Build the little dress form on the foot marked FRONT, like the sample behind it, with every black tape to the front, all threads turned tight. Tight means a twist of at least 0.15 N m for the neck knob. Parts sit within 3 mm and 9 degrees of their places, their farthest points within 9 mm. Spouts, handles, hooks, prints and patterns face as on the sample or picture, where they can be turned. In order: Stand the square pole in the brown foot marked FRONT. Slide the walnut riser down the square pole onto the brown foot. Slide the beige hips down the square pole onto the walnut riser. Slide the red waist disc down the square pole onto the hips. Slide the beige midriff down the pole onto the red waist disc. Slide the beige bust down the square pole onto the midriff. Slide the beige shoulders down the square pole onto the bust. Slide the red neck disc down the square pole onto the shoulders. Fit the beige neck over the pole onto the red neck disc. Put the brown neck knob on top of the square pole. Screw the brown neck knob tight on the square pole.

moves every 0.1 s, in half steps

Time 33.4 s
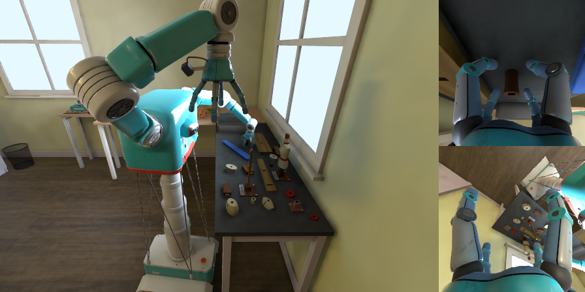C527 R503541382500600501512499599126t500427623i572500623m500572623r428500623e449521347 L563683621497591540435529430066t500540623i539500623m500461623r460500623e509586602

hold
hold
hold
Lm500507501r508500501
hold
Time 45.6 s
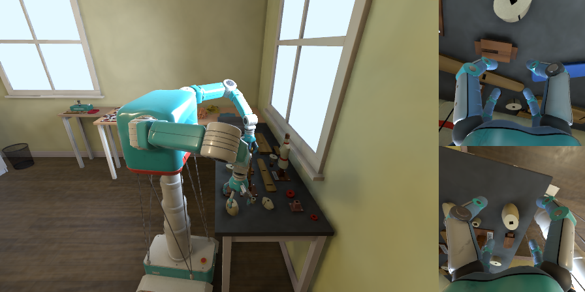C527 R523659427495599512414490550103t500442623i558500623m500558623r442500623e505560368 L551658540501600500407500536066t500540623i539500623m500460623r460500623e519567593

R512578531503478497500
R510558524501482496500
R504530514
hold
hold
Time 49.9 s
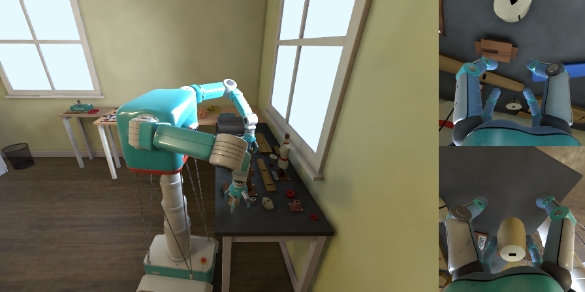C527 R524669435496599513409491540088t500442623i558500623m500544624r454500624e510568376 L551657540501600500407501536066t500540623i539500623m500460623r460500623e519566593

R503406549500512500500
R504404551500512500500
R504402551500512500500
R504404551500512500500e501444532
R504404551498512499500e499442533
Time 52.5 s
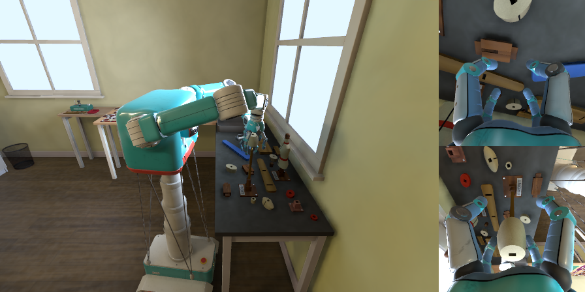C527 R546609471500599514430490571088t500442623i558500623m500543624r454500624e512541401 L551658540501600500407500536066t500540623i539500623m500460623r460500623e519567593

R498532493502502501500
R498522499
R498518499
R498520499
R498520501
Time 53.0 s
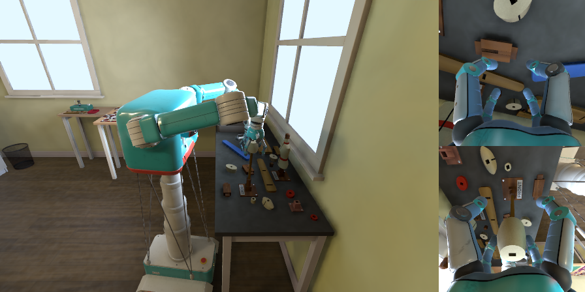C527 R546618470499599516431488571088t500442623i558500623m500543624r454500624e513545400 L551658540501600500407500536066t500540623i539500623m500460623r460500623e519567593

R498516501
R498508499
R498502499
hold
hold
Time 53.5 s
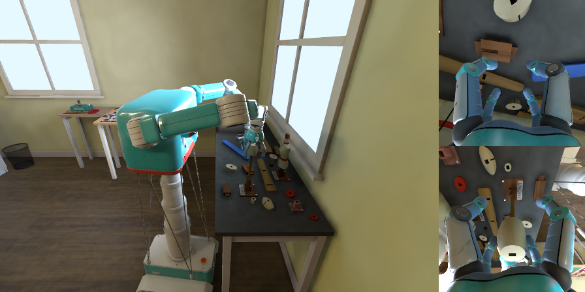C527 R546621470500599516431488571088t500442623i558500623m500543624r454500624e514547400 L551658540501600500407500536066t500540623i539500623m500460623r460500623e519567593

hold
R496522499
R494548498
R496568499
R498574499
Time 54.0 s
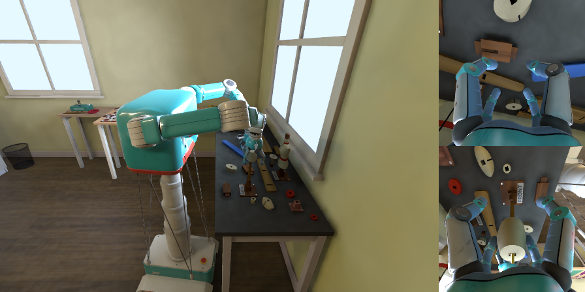C527 R546632470499599516431488571088t500442623i558500623m500543624r454500624e515551401 L551658540501600500407500536066t500540623i539500623m500460623r460500623e519567593

R498580499
R498578501
R500578500
R500578500
R498574499
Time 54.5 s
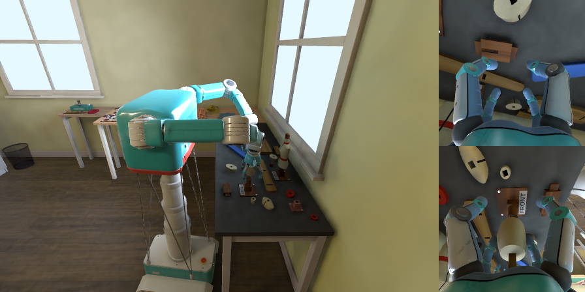C527 R546654470499599516431488571088t500442623i558500623m500543624r454500624e517565404 L551658540501600500407500536066t500540623i539500623m500460623r460500623e519567593

R498564499
R498548499
R498530499
R500512500501500498500
hold
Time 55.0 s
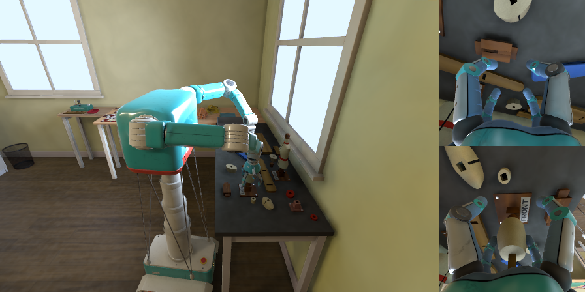C527 R545664470500599516431488571088t500442623i558500623m500543624r454500623e517573406 L551658540501600500407501536066t500540623i539500623m500460623r460500623e519567593

R498500499r506500499
Rr509500499
Rr511500499
Rr514500499
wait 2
Rm500513500r494500501
Rm500514499r489500500
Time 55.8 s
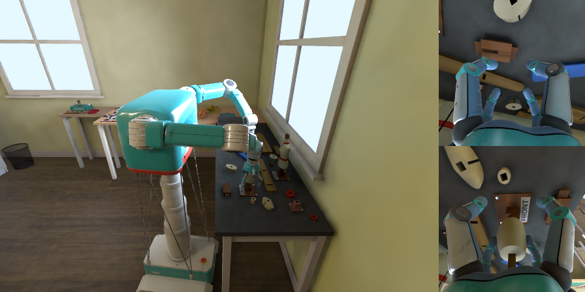C527 R545664470500599517431488571088t500442623i558500623m500543623r453500623e517573406 L551658540501600500407500536066t500540623i539500623m500460623r460500623e519567593

Rm500514499r486500499
Rm500513498r486500498
Rm500505500r495500499
Rm500501500r501500500
Rm500498501
hold
Rm500498500
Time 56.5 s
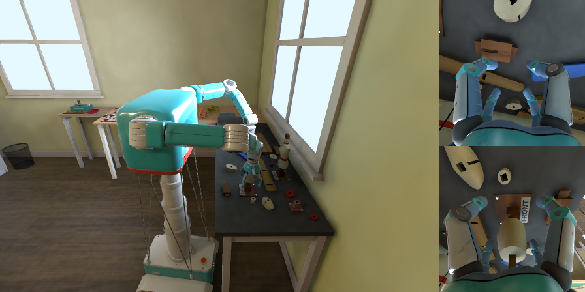C527 R545664470500599516431488571102t500442623i558500623m500558623r442500623e517573406 L551658540501600500407500536066t500540623i539500623m500460623r460500623e519567593

Rm500499500
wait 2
R499486473 L501482511500480500500t500508500i509500500m500492500r492500500
R499474444 L504466522500458500500t500509500m500491500r491500500
R496466420 L504454530500440500500
R492468406498500501500 L503450534500430500500
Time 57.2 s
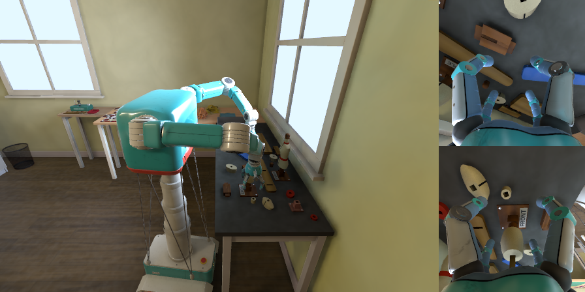C527 R545659457500599516431488571102t500442623i558500623m500558623r442500623e516568397 L552651545500600500400500503082t500548623i547500623m500452623r453500623e516564596

R487478399496500501500e482460426 L506446537498426499500
R482490397494500500500e478468431 L506446537498426499500e475470522
R479494398492500500500 L504446538500426500500
R477496398492500500500 L504444537500426500500
R477498398492500500500 L506446537500426500500
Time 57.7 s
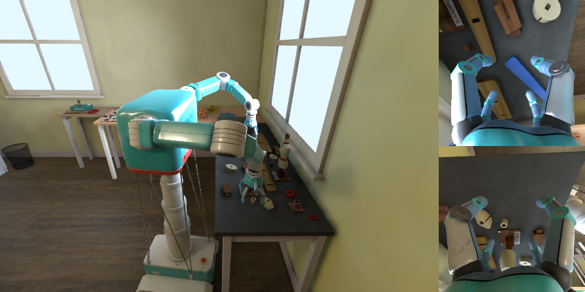C527 R540658429500599510431493572102t500442623i558500623m500558623r442500623e510560377 L554637555500600500421500439084t500548623i548500623m500452623r452500623e509556603

R477498398492500500500 L506446537500428500500
R477498398491500502500 L506446537500428500500
R478498396491500502500 L506446537501426498500
R479496398492500500500 L504448537501426498500
R480496403492500500500e457484452 L504448537500430500500e476476512
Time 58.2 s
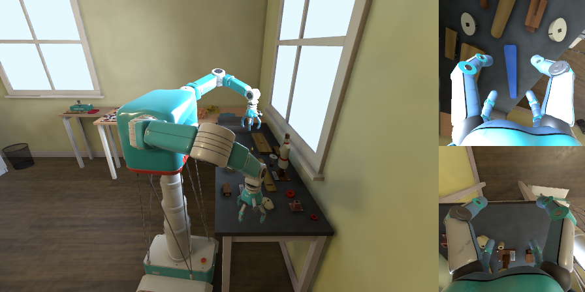C527 R536658404500600503431498572102t500442623i558500623m500558623r442500623e499557361 L556625564500600500471500404084t500548623i548500623m500452623r452500623e501551607

R482496418494500500500e465486463 L504456530500440500500e482478505
R486496440496500501500 L504466522500454500500
R491498466 L501480513500474500500
hold
hold
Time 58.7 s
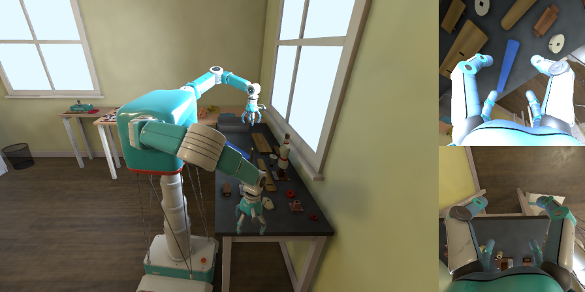C527 R533657391500600500431500572102t500442623i558500623m500558623r442500623e493555354 L557617569500600500506500400084t500548623i548500623m500452623r452500623e498548608

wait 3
L498498499
hold
L498498499
hold
hold
B500500498
B499500490
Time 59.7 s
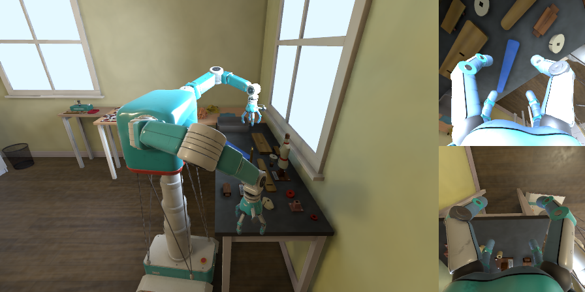C527 R533657391500600500431500572102t500442623i558500623m500558623r442500623e493555354 L557618568500600500505500400084t500548623i548500623m500452623r452500623e499548608

B497500478
B496500467
R494496498 L497496497 B495499458
B494498449
B493496439
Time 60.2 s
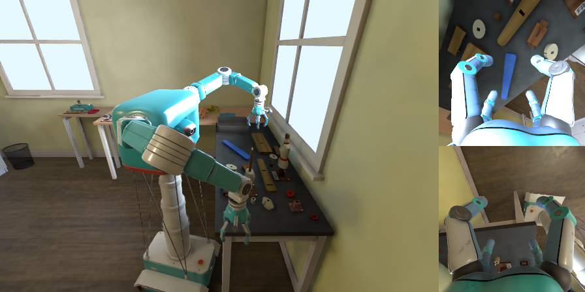C527 R516657380500600500442500581102t500442623i558500623m500558623r442500623e475555350 L566618552500600500491500400084t500548623i548500623m500452623r452500623e512548601

B493495431
R498498499 L500498500 B492493425
L501498498 B491491419
B491489413
R498498499 B492487407
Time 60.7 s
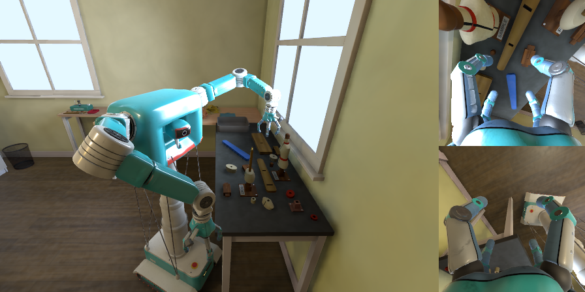C527 R486657367500600500464500593102t500442623i558500623m500558623r442500623e440555348 L577618522500600500466500406084t500548623i548500623m500452623r452500623e536548583

R499498498 L501498498 B492485406
L501498498500502500500 B493483407
B494480410
B495478417
B496476429
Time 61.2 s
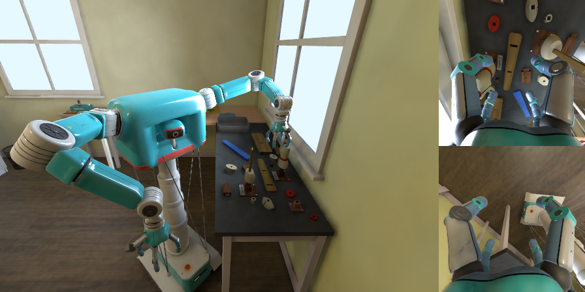C527 R451657361500600500490500600102t500442623i558500623m500558623r442500623e401555356 L581618485500600500442500419084t500548623i548500623m500452623r452500623e558548555

B496474439
L499498502 B497472453
R502498501 B498470464
L499498502 B499469477
R502498499 L501498502500498500500 B499467493
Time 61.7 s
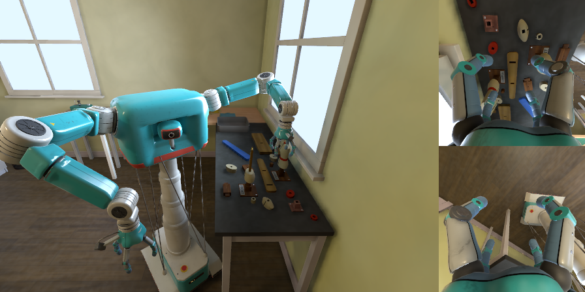C527 R435658360500600500504500600102t500442623i558500623m500558623r442500623e381555363 L580618465500600500431500427084t500548623i548500623m500452623r452500623e568548536

R503496503
hold
hold
hold
hold
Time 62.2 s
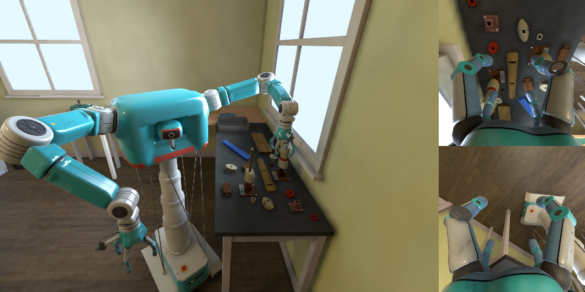C527 R435658360500600500504500600102t500442623i558500623m500558623r442500623e381555363 L580618466500600500432500427084t500548623i548500623m500452623r452500623e568548536

hold
hold
hold
hold
L507512504500480500500 B500500500
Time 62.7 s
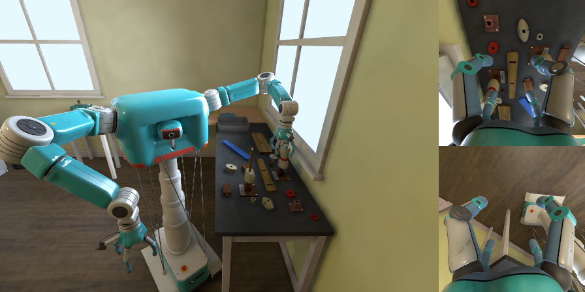C527 R435657360500600500504500600102t500442623i558500623m500558623r442500623e382555363 L580618466500600500433500426084t500548623i548500623m500452623r452500623e568548536

L514528508500458500500
L520540510500444500500
L521546512498434499500
R497496503 L521548512498430499500
L524548511500430500500
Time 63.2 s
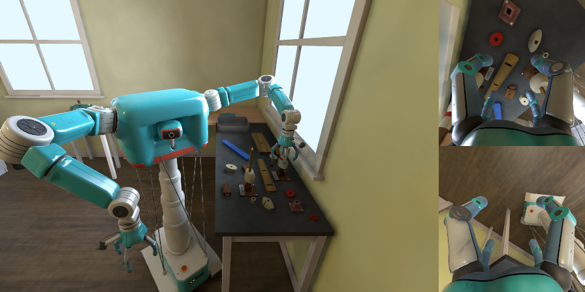C527 R435657360500600500504500600102t500442623i558500623m500558623r442500623e382555363 L586630469500600500484500401084t500548623i548500623m500452623r452500623e569552535

R498498499 L524548511500430500500
L524548511501430498500e503510488
L523548515499428498500
R499496502 L523548515498428499500
L525550515500428500500
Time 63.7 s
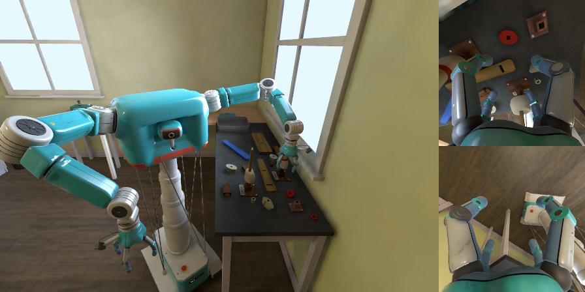C527 R435657360500600500504500600102t500442623i558500623m500558623r442500623e381555363 L592642471500600500542500409084t500548623i548500623m500452623r452500623e570556532

L525548513500428500500
L523548513498430499500
R499498502 L523548513498430499500
L523548513500430500500
L524548511500428500500
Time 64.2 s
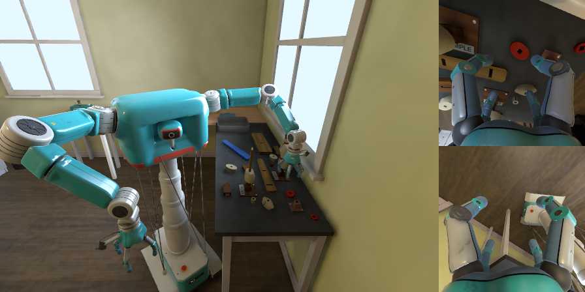C527 R435657360500600500504500600102t500442623i558500623m500558623r442500623e381555363 L599656475499600500589500454084t500548623i548500623m500452623r452500623e572563529

L524548511501428498500
L523548513501430498500e502526478
L523548513498430499500e502528478
L524546511498432499500
L520538510500444500500
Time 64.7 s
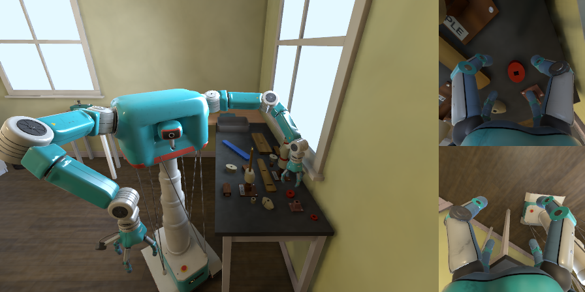C527 R435658360500600500504500600102t500442623i558500623m500558623r442500623e381555363 L606671478500600500597500522084t500548623i548500623m500452623r452500623e572571524

L512528508500458500500
L507514504501476498500
L501502502
hold
hold
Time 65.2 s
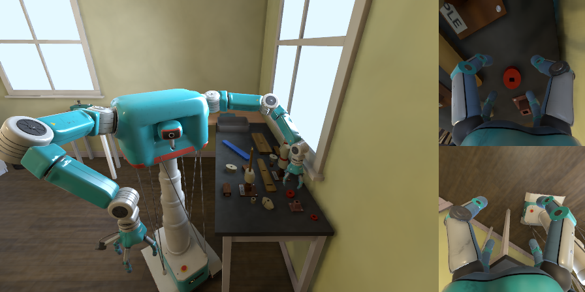C527 R435657360500600500504500600102t500442623i558500623m500558623r442500623e381555363 L607674478500600501593500537084t500548623i548500623m500452623r452500623e572574522

hold
hold
hold
L499522502
L499548502498498499500
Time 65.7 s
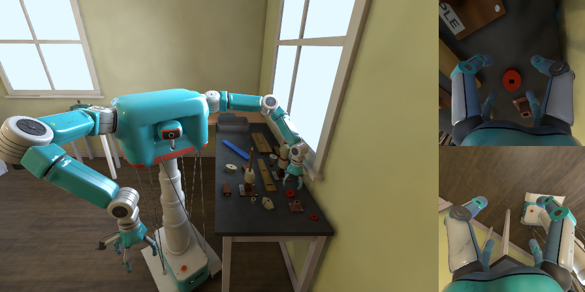C527 R435657360500600500504500600102t500442623i558500623m500558623r442500623e381555363 L608676479500600500593499537084t500548623i548500623m500452623r452500623e572576521

L498558499
L500550500500498500500
L498528501
L498508501
hold
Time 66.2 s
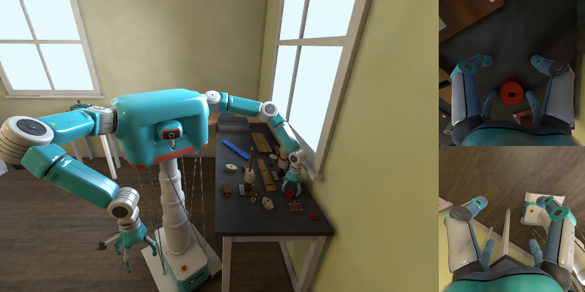C527 R435658360500600500504500600102t500442623i558500623m500558623r442500623e381555363 L607686478500600500593500538084t500548623i548500623m500452623r452500623e571584518

hold
hold
Lm500512500r512500500
hold
Lm500512500r512500500
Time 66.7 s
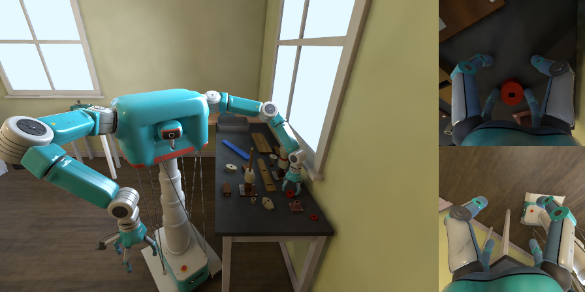C527 R435657360500600500504500600102t500442623i558500623m500558623r442500623e381555363 L607687478500600500593500538075t500548623i548500623m500461623r461500624e571584518

Lm500508500r508500500
Lm500507499r507500499
Lm500511499r510500499
Lm500512498r513500497
Lm500513497r514500497
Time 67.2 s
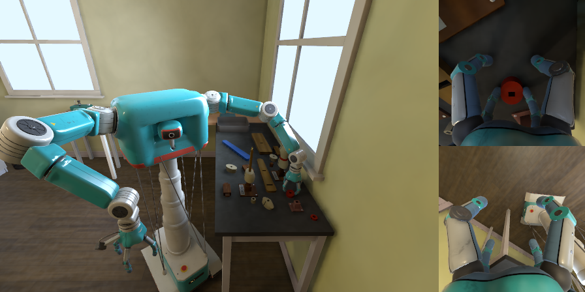C527 R435658360500600500504500600102t500442623i558500623m500558623r442500623e381555363 L607686478500600500593500538071t500549623i548500623m500464624r464500624e571584518

Lm500514497
hold
hold
L499470502
L496442501500506500500
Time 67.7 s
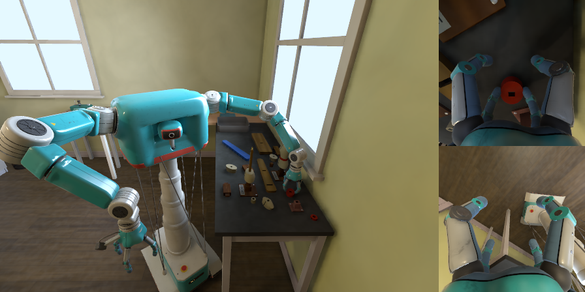C527 R435658360500600500504500600102t500442623i558500623m500558623r442500623e381555363 L608683478500600500593500537071t500549623i548500623m500464624r464500624e571582519

L484420499500526500500
L467412499500546500500
L457412498500560500500
L451420498500568500500
L451424496500570500500
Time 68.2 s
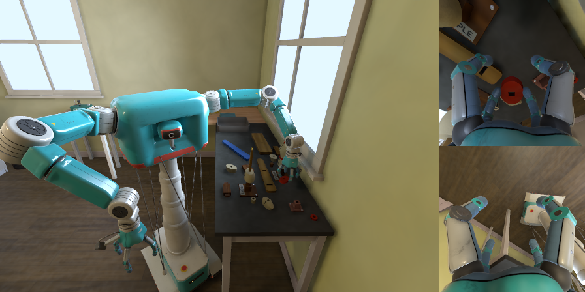C527 R435658360500600500504500600102t500442623i558500623m500558623r442500623e381555363 L598661478501600500599499489071t500549623i548500623m500464624r464500624e572565529

L451422496499570502500
L451422498501570502500e491456533
L449424498502570501500e489458530
L449424496500572500500e488462528
L451424496500572500500
